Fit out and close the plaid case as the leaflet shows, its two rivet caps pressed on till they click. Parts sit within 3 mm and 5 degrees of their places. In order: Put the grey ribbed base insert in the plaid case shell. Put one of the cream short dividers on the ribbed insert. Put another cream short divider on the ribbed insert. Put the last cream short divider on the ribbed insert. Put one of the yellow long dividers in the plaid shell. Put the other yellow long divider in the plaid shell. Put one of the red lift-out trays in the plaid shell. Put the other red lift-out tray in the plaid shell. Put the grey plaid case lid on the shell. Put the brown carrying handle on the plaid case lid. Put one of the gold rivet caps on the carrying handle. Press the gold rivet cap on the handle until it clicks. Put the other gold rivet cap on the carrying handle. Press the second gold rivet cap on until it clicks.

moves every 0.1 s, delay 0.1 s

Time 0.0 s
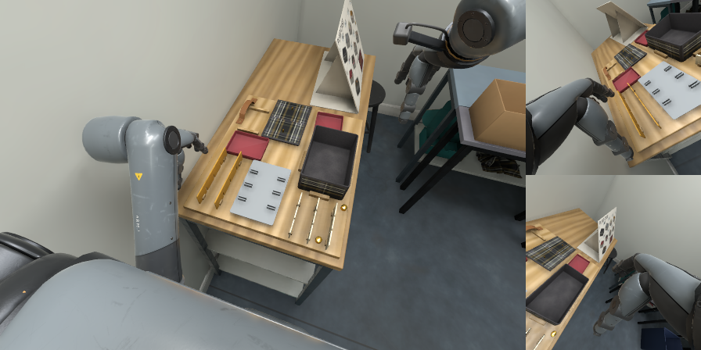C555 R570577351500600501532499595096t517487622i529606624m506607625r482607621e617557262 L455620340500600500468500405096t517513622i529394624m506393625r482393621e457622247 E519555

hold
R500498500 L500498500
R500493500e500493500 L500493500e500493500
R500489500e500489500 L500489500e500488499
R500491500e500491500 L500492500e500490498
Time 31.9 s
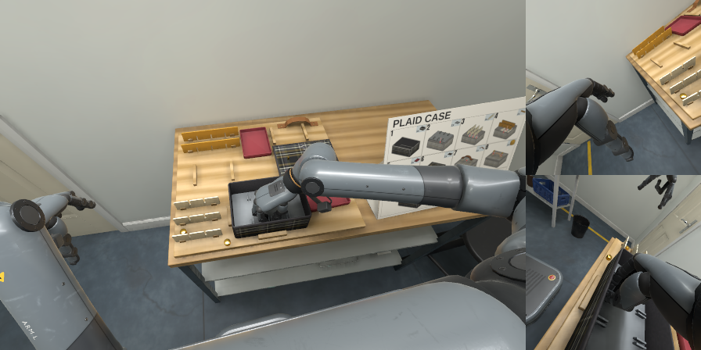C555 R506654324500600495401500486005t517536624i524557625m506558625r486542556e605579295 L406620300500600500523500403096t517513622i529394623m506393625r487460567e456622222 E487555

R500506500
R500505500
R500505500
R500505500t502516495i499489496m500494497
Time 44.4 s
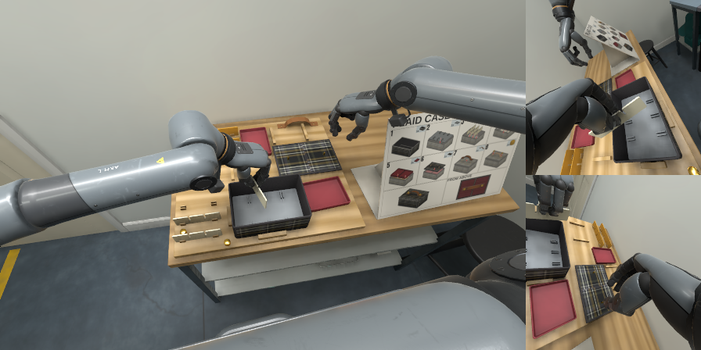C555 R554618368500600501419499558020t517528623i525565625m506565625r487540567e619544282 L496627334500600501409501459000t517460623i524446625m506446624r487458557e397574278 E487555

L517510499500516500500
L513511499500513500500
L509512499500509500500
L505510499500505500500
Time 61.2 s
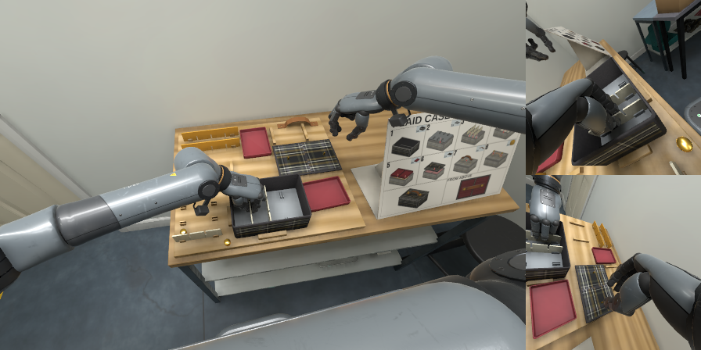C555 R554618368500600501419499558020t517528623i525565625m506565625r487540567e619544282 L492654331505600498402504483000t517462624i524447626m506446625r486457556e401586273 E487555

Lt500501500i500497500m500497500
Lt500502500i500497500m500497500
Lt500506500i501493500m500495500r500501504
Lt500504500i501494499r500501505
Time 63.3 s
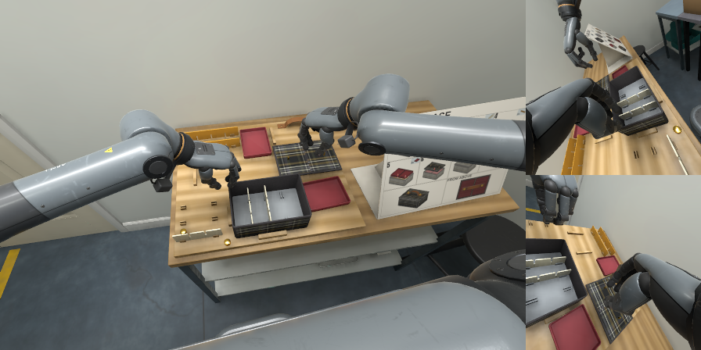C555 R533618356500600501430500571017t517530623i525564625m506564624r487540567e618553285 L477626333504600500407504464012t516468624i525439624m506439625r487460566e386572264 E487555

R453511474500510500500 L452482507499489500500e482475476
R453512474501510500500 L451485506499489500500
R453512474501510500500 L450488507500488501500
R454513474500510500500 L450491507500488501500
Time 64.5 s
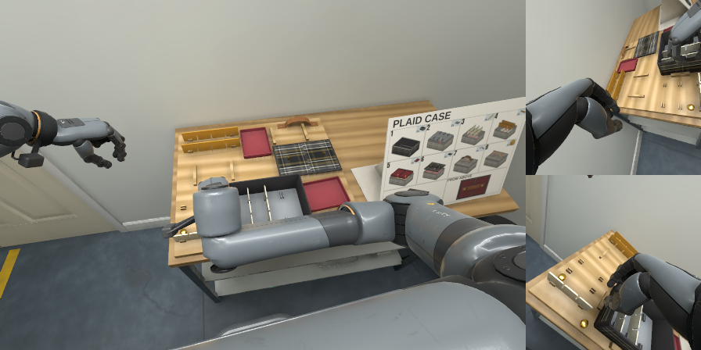C555 R469638320501600501474500597017t517530623i525564625m506564624r487540567e565604299 L411614342501600501440501420012t516468624i525439624m506439625r487460566e373551239 E487555

R476518486500506501500 L494506501
R486515491500503500500
R494508496
L501500500
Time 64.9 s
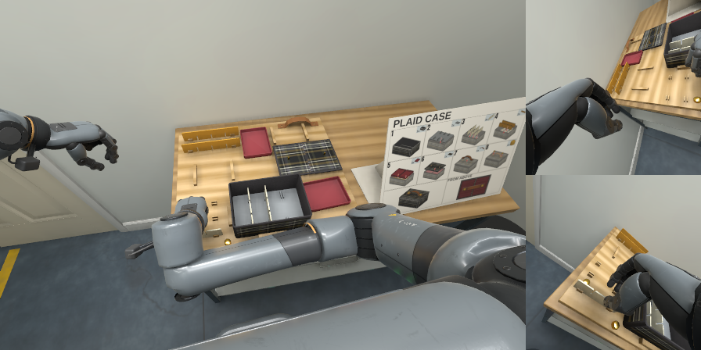C555 R457646313501600501484499599017t517530623i525564625m506564624r487540567e552609295 L406617343500600500442501418012t516468624i525439624m506439625r487460566e373552238 E487555

hold
R501500500
R501501500
R500506501
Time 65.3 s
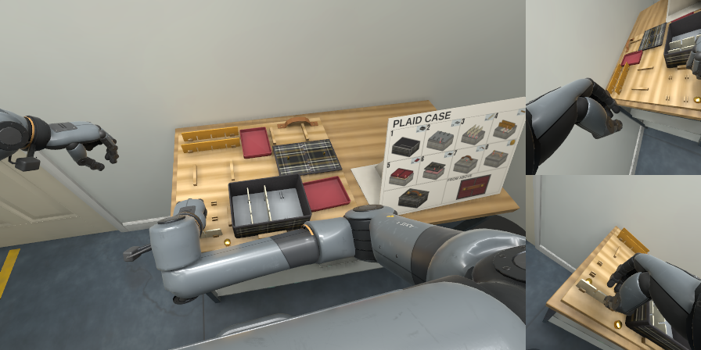C555 R457646313501600501484500599017t517530623i525564625m506564624r487540567e551609295 L406617343500600501442500418012t516468624i525439624m506439625r487460566e373552238 E487555

R500512503500500501500
R500515502
R501515501
R500513500
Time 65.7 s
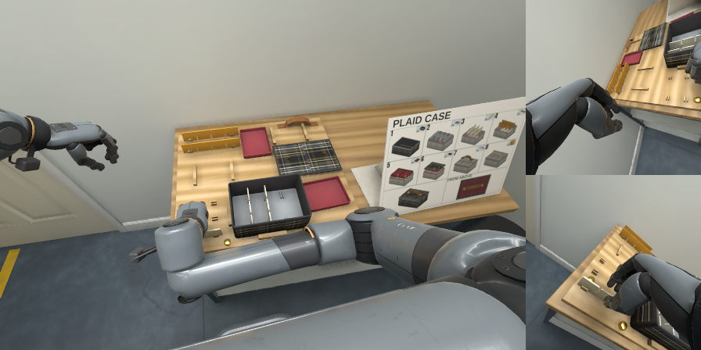C555 R457652314500600500484500599017t517530623i525564625m506564624r487540567e552609294 L406617343500600501442500418012t516468624i525439624m506439625r487460566e373552238 E487555

R500511499
R500507499
hold
hold
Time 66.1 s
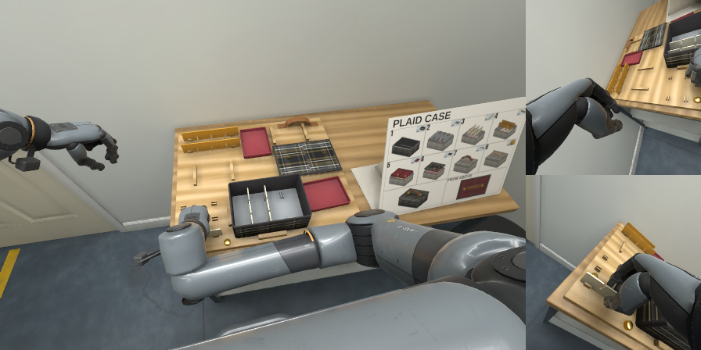C555 R457656314500600501484499599017t517530623i525564625m506564624r487540567e552610293 L406617343500600501442500418012t516468624i525439624m506439625r487460566e373552238 E487555

hold
Rt500505500i499494500m500495500
hold
Rt500505500i499493499m500495500
Rt500504500i499493499m500495500
Rt500504500m500495500
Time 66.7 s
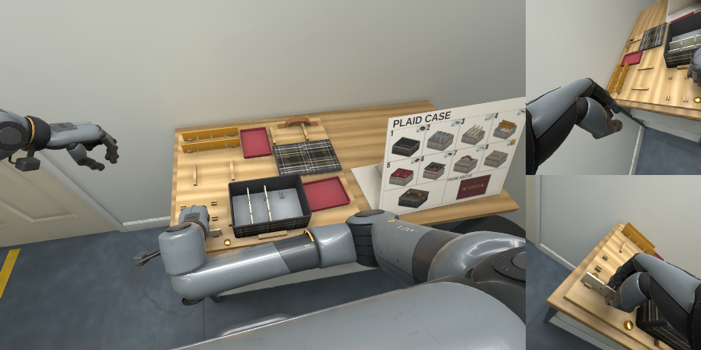C555 R457656314500600501484499599006t517535624i524557625m506558625r487540567e552610293 L406617343500600501442500418012t516468624i525439624m506439625r487460566e373552238 E487555

Rt500504500i500496500m500495500
Rt500501500i500499500m500499500
Rt501507497i500496498m500498498r500500499
Rt502515494i499493497m500494496r500500497
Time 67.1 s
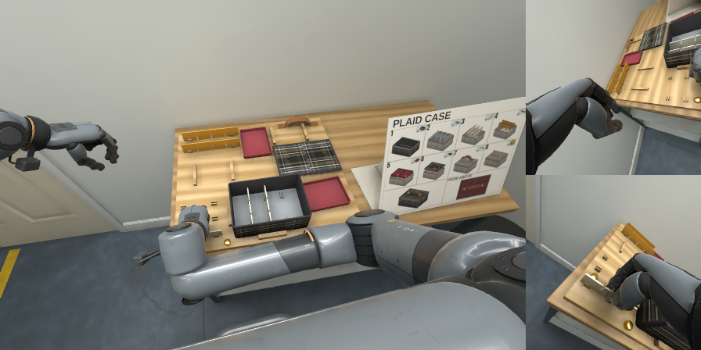C555 R457656314500600501484499599001t517537624i524554625m506554625r487540567e552610293 L406617343500600501442500418012t516468624i525439624m506439625r487460566e373552238 E487555

Rt502519492i499491496m500492495
Rt502517493m500493496r500500497
Ri499490496m500492497r500500497
Rt502516494r500500497
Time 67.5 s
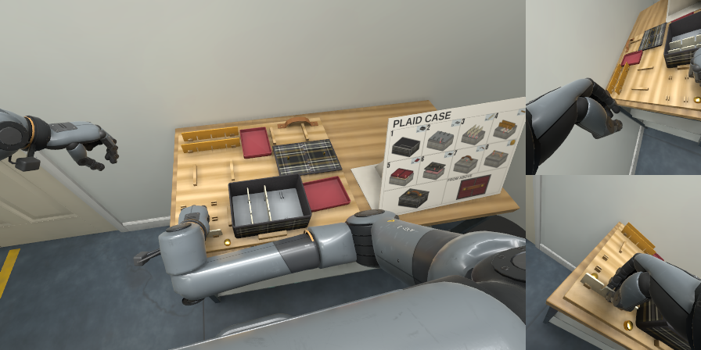C555 R457656314500600501484499599000t517539623i524553624m506554624r487540563e552610293 L406617343500600501442500418012t516468624i525439624m506439625r487460566e373552238 E487555

Rr500500497
hold
R500495500m500493496r500501497
R500487500e499497505
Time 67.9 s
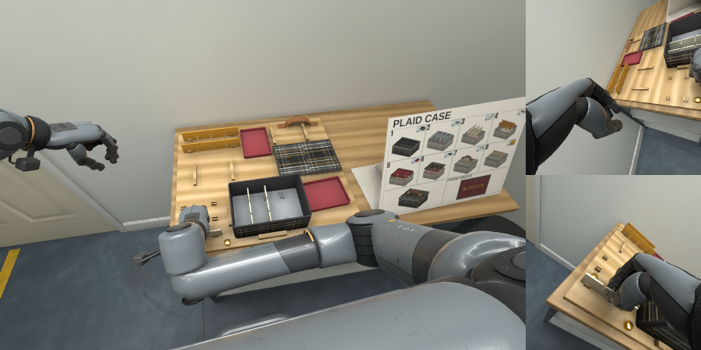C555 R457655314500600501484499599000t517539623i524553624m506553624r487540560e552610293 L406617343500600501442500418012t516468624i525439624m506439625r487460566e373552238 E487555

R501480500e499496506
R502476500500499500500r500501499e500496505
R503472501500496500500e504494508
R507468503500490500500
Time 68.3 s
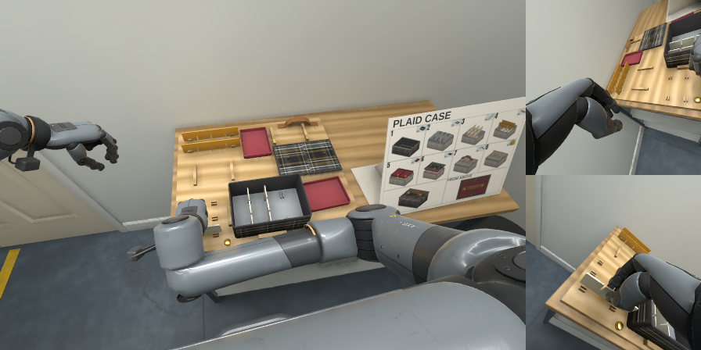C555 R457646314499600501482499598000t517539623i524553624m506553624r487542558e552609295 L406617343500600501442501418012t516468624i525439624m506439625r487460566e373552238 E487555

R511467505500485500500
R515470506500483500500r500501499
R518474507500482500500
R521477508500481500500
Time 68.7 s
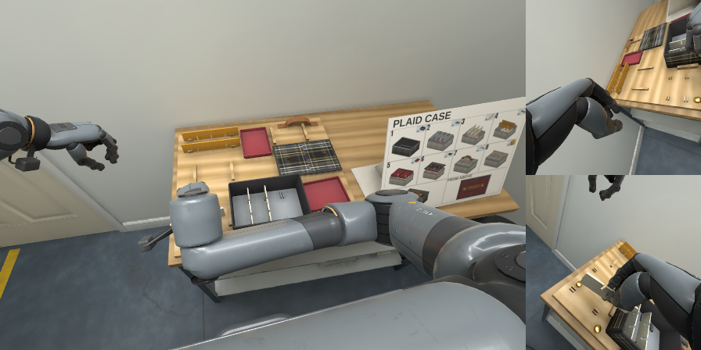C555 R463633316499600501460499592000t517539623i524553624m506553624r486543557e560604300 L406617343500600501442501418012t516468624i525439624m506439625r487460566e373552238 E487555

R523480509500481500500
R525483510499482500500e540477506
R527486510499482500500e542474503
R528488511500481500500
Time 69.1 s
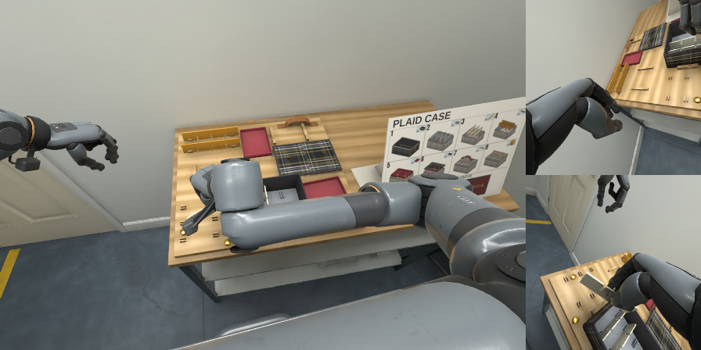C555 R473624320499600500436499577000t517539623i524553624m506553624r486543556e577596304 L406617343500600501442501418012t516468624i525439624m506439625r487460566e373552238 E487555

R529491511500481500500
R530493511499482500500
R531496511499482500500
R530497511500482501500
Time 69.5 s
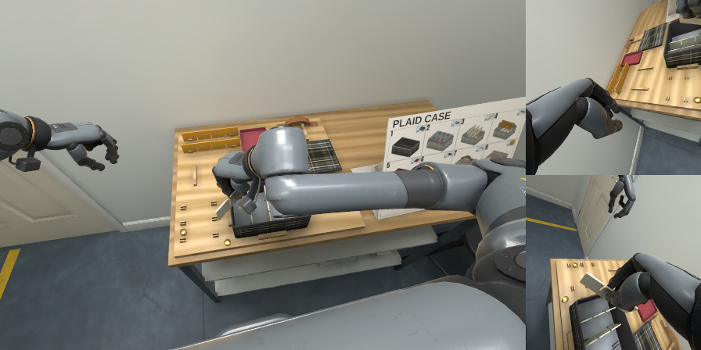C555 R486621325499600500416500555000t517539623i524553624m506553624r486543556e595583302 L406617343500600501442501418012t516468624i525439624m506439625r487460566e373552238 E487555

R530499512500482501500
R530502512500481500500
R529504512500481500500
R528506511499482500500
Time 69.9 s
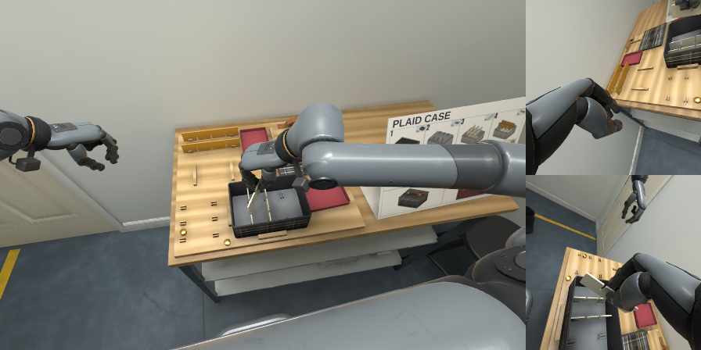C555 R499621330499600500404499529000t517539623i524553624m506553624r486543556e608568297 L406617343500600501442501418012t516468624i525439624m506439625r487460566e373552238 E487555

R527508510499482500500
R525510509500481500500
R522513508500482499500
R519516507500483499500
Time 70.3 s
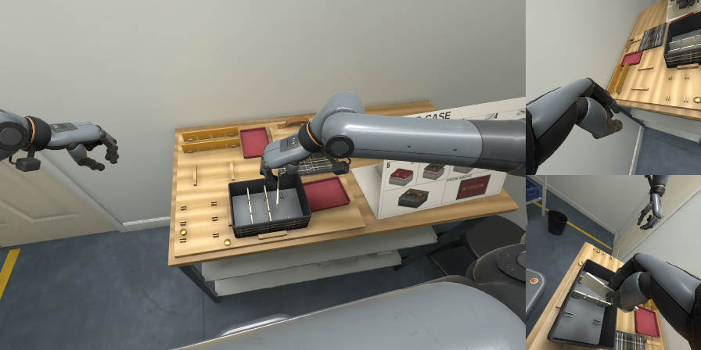C555 R511625335499600500400499501000t517539623i524553624m506553624r486543556e612558295 L406617343500600501442500418012t516468624i525439624m506439625r487460566e373552238 E487555

R514518505500486500500
R509519502499492500500
R505514501500496500500
R501506500
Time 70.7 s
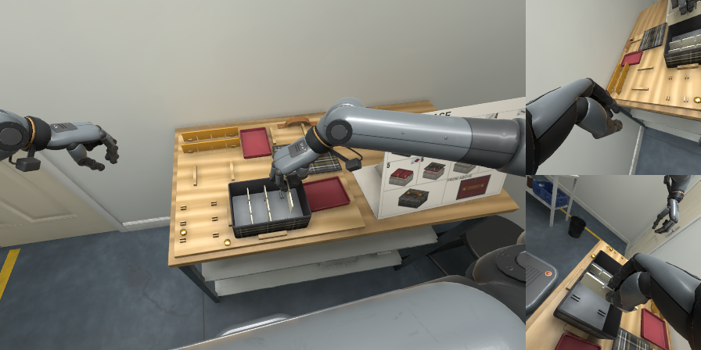C555 R516632336499600499401499485000t517539623i524553624m506553624r486543556e611561295 L406617342500600501442500418012t516468624i525439624m506439625r487460566e373552238 E487555

hold
hold
hold
R500504500499499500500
R500508499499498501500
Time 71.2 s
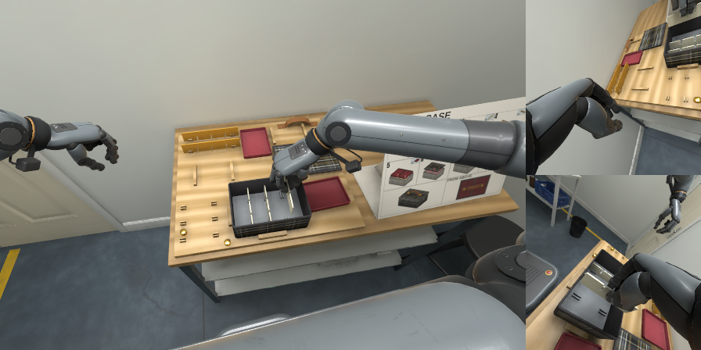C555 R516633336499600499401499484000t517539623i524553624m506553624r486543556e611561295 L406617343500600501442500418012t516468624i525439624m506439625r487460566e373552238 E487555

R500510499
R500510499i499489495m500494497
R500514499
R500518500
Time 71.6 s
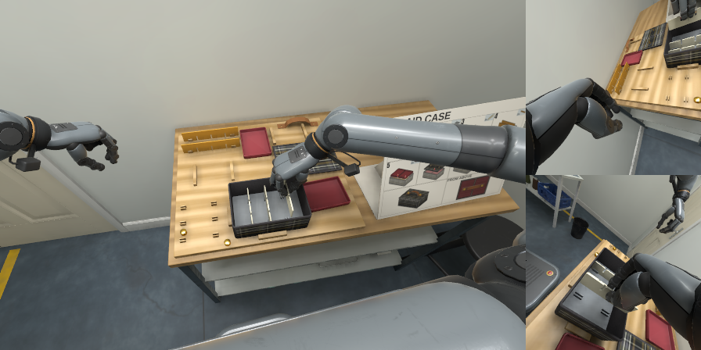C555 R516637336498600498402498482000t517539623i524553624m506553624r486543556e610564295 L406617343500600501442500418012t516468624i525439624m506439625r487460566e373552238 E487555

R500520500
R500522500
R500520500e496507502
R500515499
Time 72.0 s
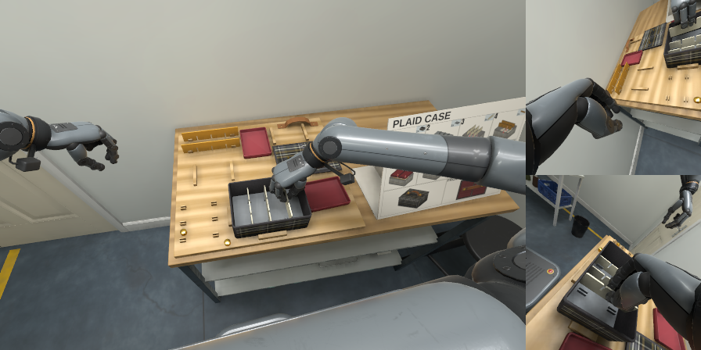C555 R516646336498600498402498482000t517539623i524553624m506553624r486543556e609569296 L406617343500600501442500418012t516468624i525439624m506439625r487460566e373552238 E487555

R500508500500500500500
hold
hold
hold
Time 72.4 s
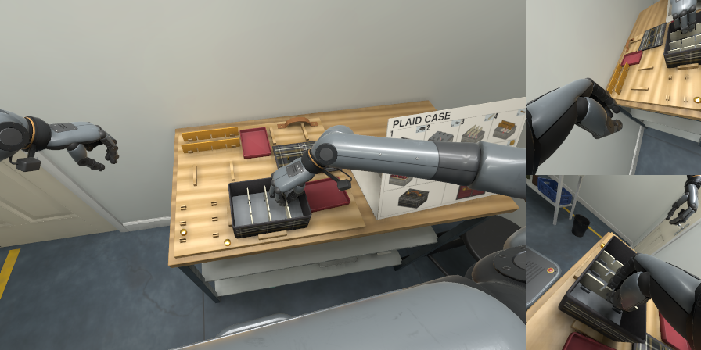C555 R516651336498600498402498482000t517539623i524553624m506553624r486543556e608570296 L406617343500600501442500418012t516468624i525439624m506439625r487460566e373552238 E487555

R500501500
R500503499
R500505499501501501500
R501506500
R501506500
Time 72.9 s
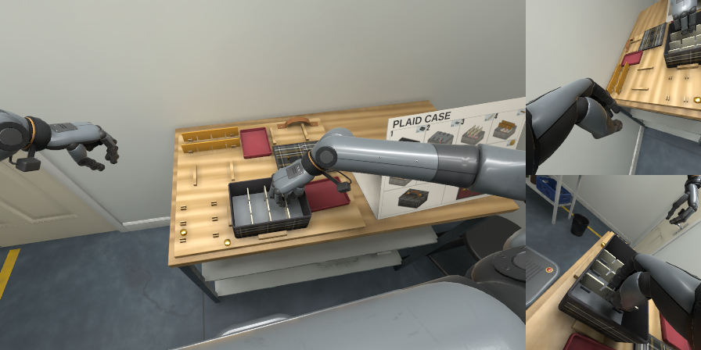C555 R516652336497600499402497483000t517539623i524553624m506553624r486543556e608571296 L406617343500600501442500418012t516468624i525439624m506439625r487460566e373552238 E487555

R500505500
R500505500
R500505500
R500500500
